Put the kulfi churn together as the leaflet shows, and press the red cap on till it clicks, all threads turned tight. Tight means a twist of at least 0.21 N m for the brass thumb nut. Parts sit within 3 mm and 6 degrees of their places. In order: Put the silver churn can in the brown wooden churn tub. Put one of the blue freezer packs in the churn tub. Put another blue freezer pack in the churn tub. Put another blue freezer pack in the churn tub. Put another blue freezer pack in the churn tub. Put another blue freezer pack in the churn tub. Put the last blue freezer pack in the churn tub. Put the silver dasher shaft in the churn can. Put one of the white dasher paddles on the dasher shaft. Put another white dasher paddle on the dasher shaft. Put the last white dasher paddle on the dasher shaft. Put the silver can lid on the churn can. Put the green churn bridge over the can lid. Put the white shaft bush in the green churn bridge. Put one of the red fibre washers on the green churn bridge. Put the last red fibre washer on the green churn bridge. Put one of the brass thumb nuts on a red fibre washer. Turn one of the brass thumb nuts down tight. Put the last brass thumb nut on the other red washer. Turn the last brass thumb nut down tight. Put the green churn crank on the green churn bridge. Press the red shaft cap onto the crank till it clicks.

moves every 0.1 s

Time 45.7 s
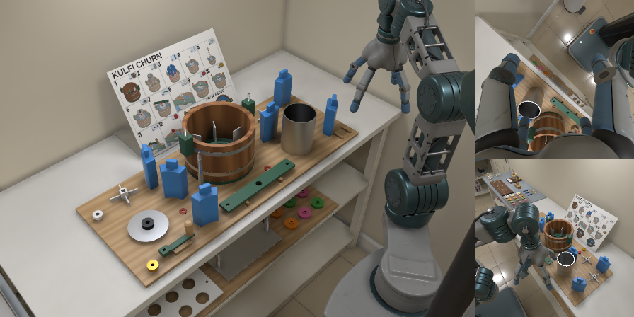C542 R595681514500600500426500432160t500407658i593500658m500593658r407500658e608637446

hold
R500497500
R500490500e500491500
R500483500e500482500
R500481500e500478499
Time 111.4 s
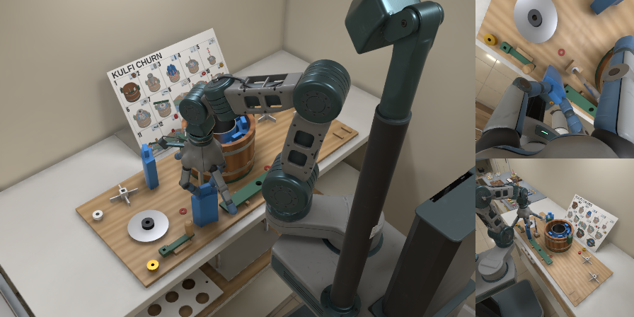C542 R480721466500600500580500560029t500476658i624500638m500525659r376500638e542630441

Rt500512493i494500505m500478487r506500505
Rt500515492i493500506m500476486r507500506
Rt500516492i493500506m500476487r507500505
Ri493500505m500477488r507500505
Rt500515493i493500505r507500505
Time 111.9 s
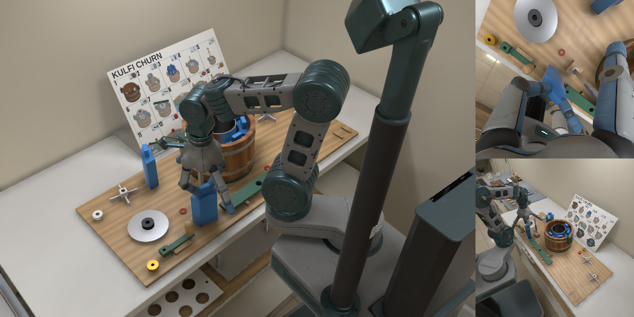C542 R480721466500600500580500560026t500477656i614500646m500522656r386500646e542630441

Ri493500505r507500505
Ri493500505r507500505
Ri493500505r507500504
Rr507500504
Ri498500501r508500504
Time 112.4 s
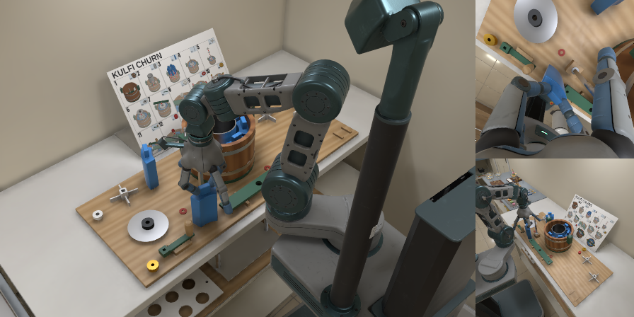C542 R480721466500600500580500560026t500477656i605500653m500523656r396500652e542630441

Ri502500498r507500504
hold
Ri499500500r504500502
R501498500i495500503
Ri493500504
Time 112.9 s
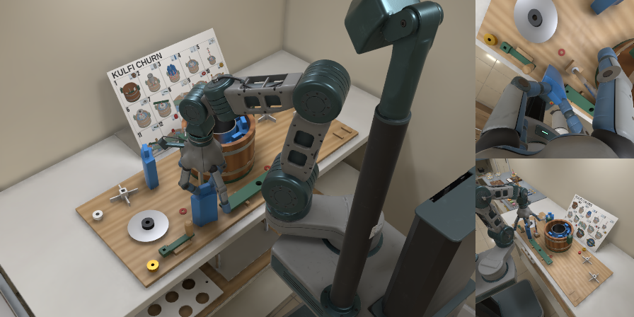C542 R480721466500600500580500560026t500477656i604500653m500523656r402500656e542630440

R500499500
R500499500
R500493500
R500485500i498500501
R500473500500497500500
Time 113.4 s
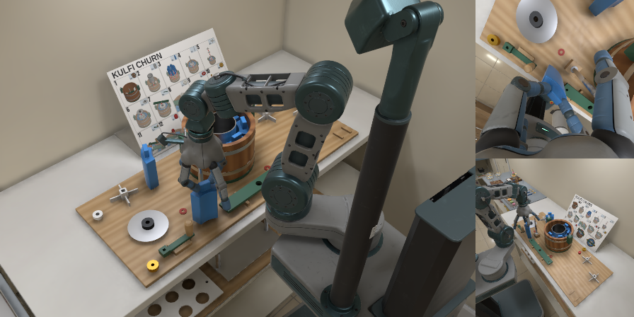C542 R480717466500600500579500561026t500477656i600500655m500523656r403500656e543630440

R500460501500493500500
R503452504500487500500
R506451510499482500500
R512456521499480499500
R518461531500480499500
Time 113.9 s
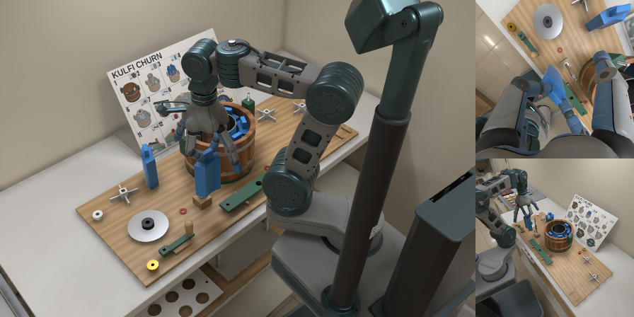C542 R484693472500600500559500580026t500477656i599500655m500523656r403500656e549631441

R521465536500481499500
R522467537500481499500
R520468539500480500500
R517469540500479500500
R508473544500478499500
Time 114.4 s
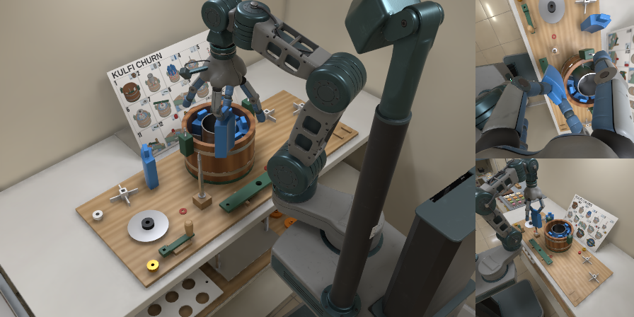C542 R493677490499600500530500595026t500477656i599500656m500523656r403500656e551631450

R497480546500477499500
R483489545500476499500
R472497542500477500500
R464503539500479500500
R461507536501481500500
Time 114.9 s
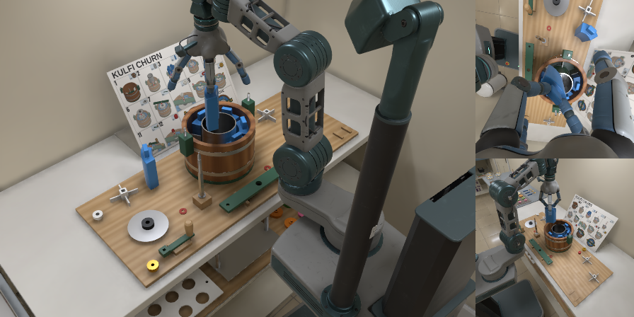C542 R482673515501600499484501599026t500477656i599500656m500523656r403500656e536629470

R462509531501483501500
R467510526501485501500
R480511515501489501500
R492512505501494501500
R500507499
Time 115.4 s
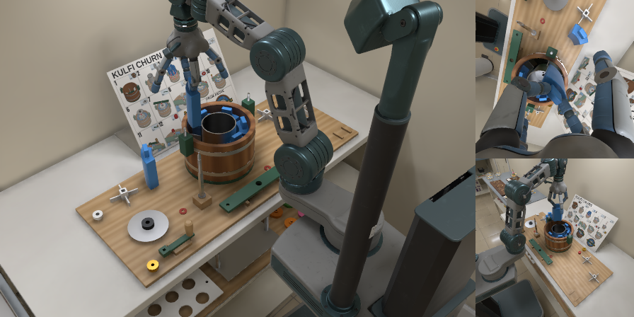C542 R471679524501600500464500593026t500477656i599500656m500523656r403500656e524633481

hold
hold
R500499500
R500499500
R500502500
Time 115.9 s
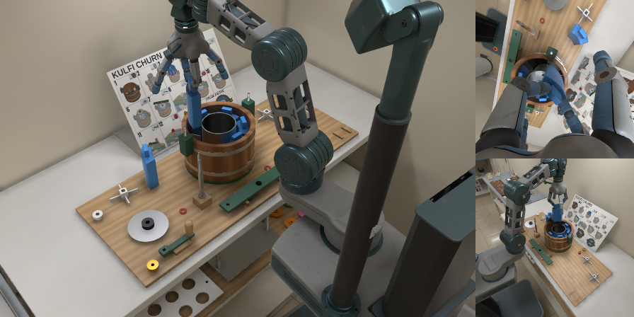C542 R471679524500600500465500594026t500477656i599500656m500523656r403500656e525633481

R500508500500501500500
R500519500
R500532500
R499541500
R499545500
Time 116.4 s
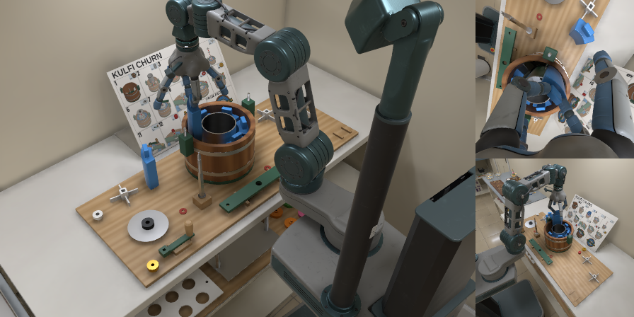C542 R470692524500600500465500594026t500477656i599500656m500523656r403500656e526632480

R499544499
R500542499
R500536499
R500528500
R500520500
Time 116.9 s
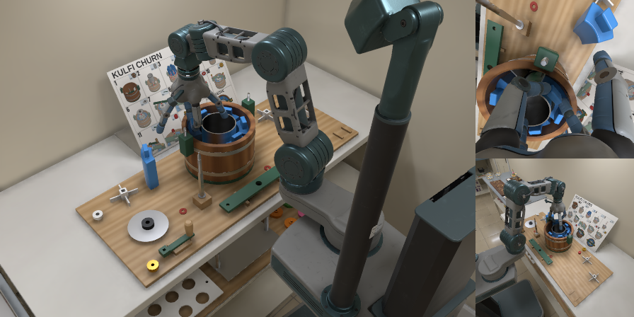C542 R470714524500600500465500594026t500477656i599500656m500523656r403500656e525633480

R501515500
R501510500
hold
R500500500
hold
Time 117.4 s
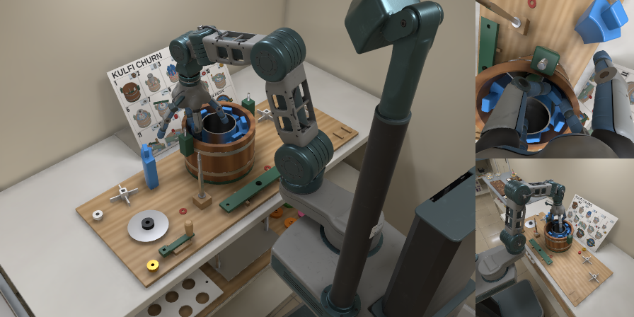C542 R470718524500600500465500594026t500477656i599500656m500523656r403500656e524633481

hold
Rt500508497m500488494
Rt500500501m500500499
Rt500498500m500502500
Rt500496500m500504500
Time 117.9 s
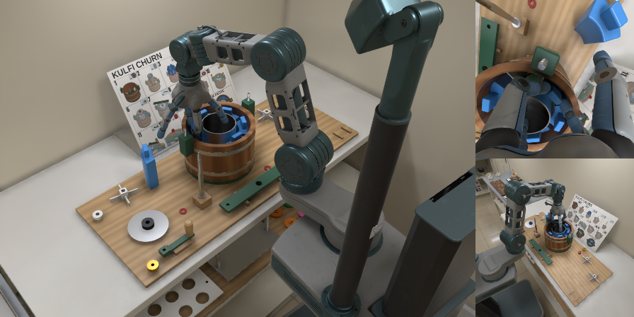C542 R470718524500600500465500594031t500475656i599500656m500525657r403500656e524633481

R500500500t500495499m500504500
Rm500503500
Rt500498500i509500495m500503500r490500495
Rt500498501i514500491m500503500r486500492
Rm500504501r486500492
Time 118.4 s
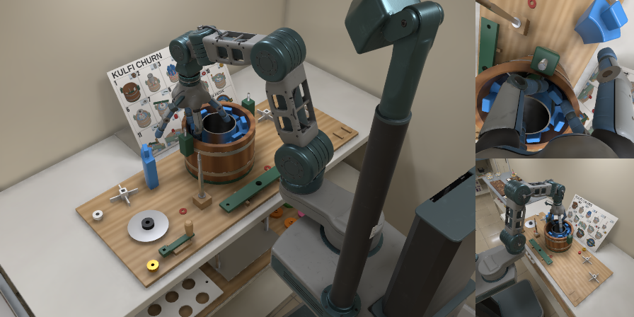C542 R470718524500600500465500594039t500470656i608500650m500529656r394500651e524633481

Ri508500495
hold
Rm500504501
Rr497500498
R500499500
R500495500m500504501
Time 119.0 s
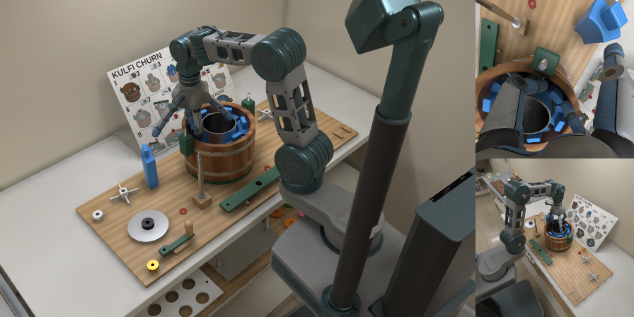C542 R470718524500600500466500594041t500470657i613500647m500530657r389500648e524633481

R500488501m500504501r497500498
R500477500
R497469498500501500500i504500497m500499500r496500497
R484474490t500499501i507500494m500499500r493500495
R469485481499502500500i509500493r492500494
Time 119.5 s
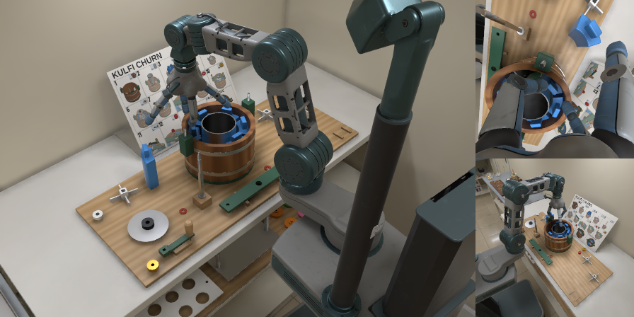C542 R466706522500600500467500594044t500469657i617500644m500532657r382500643e525633479

R459493474t500499501i507500494r493500494
R457496473500502500500t500499500i505500496
R458497474
R459498475500501500500r498500498
R463500477500501500500i501500499r499500499
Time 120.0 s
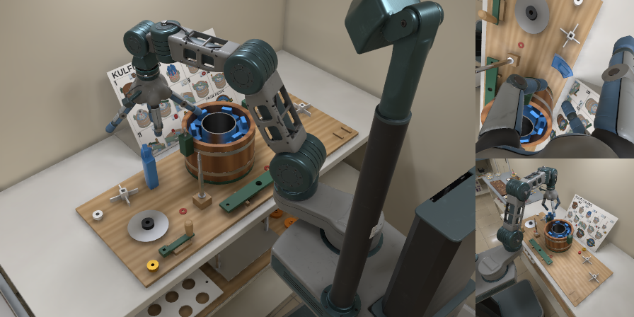C542 R443704508500600500469500595045t500468657i623500639m500532657r377500639e509638476

R469502481500502500500
R482507489
R494510497
R501507501
hold
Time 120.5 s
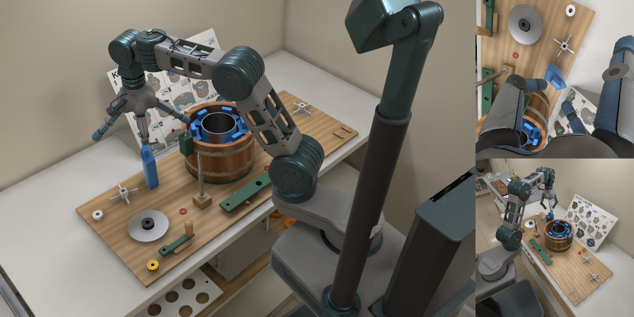C542 R437707504501600500471500596045t500468657i624500638m500532657r376500638e502641475

R500500500
hold
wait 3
Rt500491503i496500503m500509503r504500503
Rt500471506i487500511m500528506r513500511
Rt500452503i476500516m500549503r523500516
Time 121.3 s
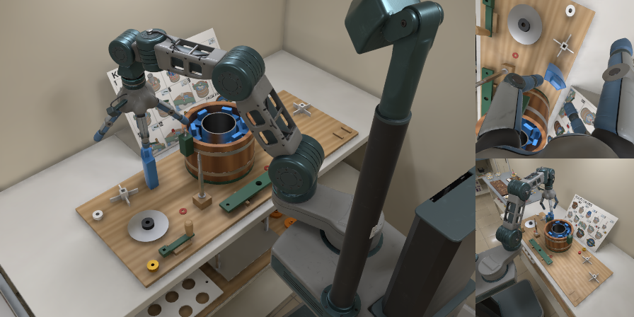C542 R437707504500600500471500596077t500450663i617500644m500547662r383500644e503641475

Rt500451498i474500516m500552498r526500516
Rt500465494i480500510m500538494
Ri489500505r511500505
hold
hold
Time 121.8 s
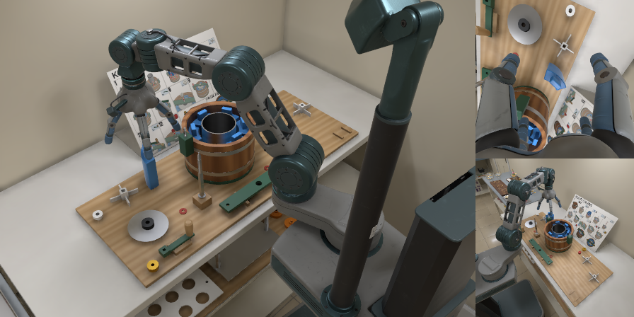C542 R437707504500600500471500596160t500407657i594500657m500593657r406500657e503641475

Rt500499498i503500498m500503498r496500498
Rt500510503i495500502m500492503r503500501
Rt500520506i489500504m500489504r511500504
Rt500520505m500489504r511500504
Rt500520504i488500504m500488504r511500504
Rt500520502i488500503m500488503r512500503
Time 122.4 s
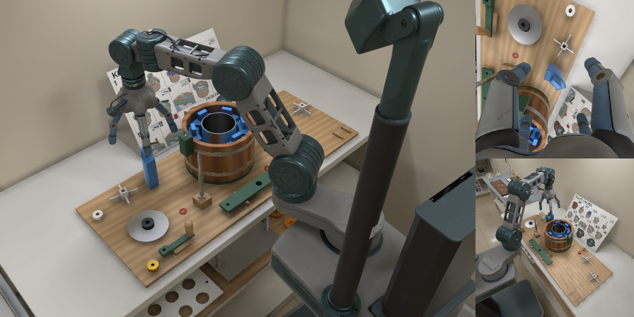C542 R437707504500600500471500596135t500428663i584500661m500582661r415500661e503641475

Rt500520501i488500503m500488503r512500503
Rt500520500i488500503m500488503r512500503
Rt500516499i488500502m500488502r512500502
Rt500512498i488500502m500488502r512500502
Rt500509497i488500501m500488501r512500501
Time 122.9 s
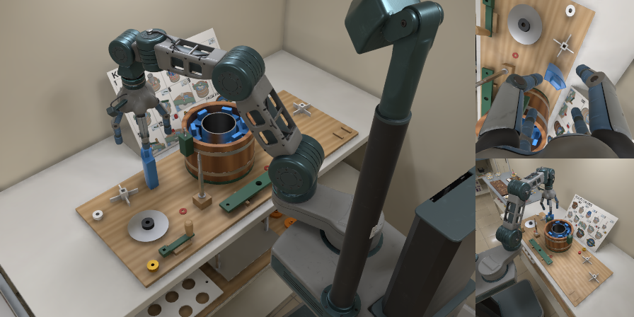C542 R437707504500600500471500596086t500457663i565500665m500563665r434500665e503641475

Rt500507497i488500501m500489501r512500501
Rt500506497i490500500m500492500r512500501
Rt500506497i492500500m500494500r510500500
Ri494500499m500496499
R500503500i495500499m500496499r504500499
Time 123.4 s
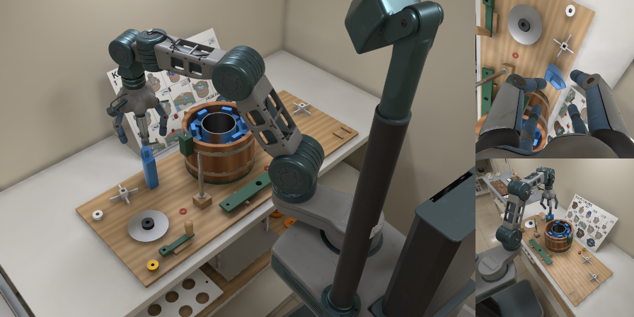C542 R437707504500600500471500596067t500467658i552500665m500552665r448500665e503641475

R500509500t500501499i496500499m500497499r504500499
R500518500500499500500i496500499m500496499r504500499
R500528500i496500499m500496499r504500499
R500529500i496500499m500496499r504500499
R500522500i496500499m500496499r504500499
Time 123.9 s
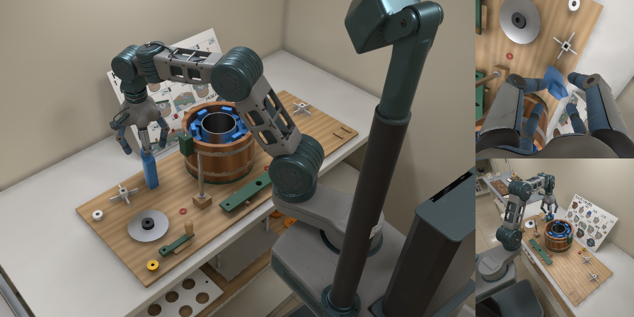C542 R437719504501600500470500595061t500467657i546500664m500547664r453500664e502642475

R500512500i496500499m500496499r504500499
R501505500i496500499m500496499r504500499
R500501500500499501500m500496499r504500499
Ri497500499m500497499r504500499
R500500500500500500500i497500498m500497498
